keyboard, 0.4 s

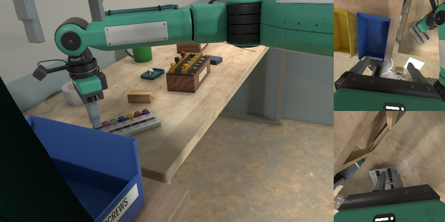R -212 351 658, 0 100 0, -44 0 90, 22. L -143 74 434, 0 100 0, 48 0 88, 110. Camera 389, -4 46 89, 100 10 0

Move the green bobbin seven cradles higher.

R> f8
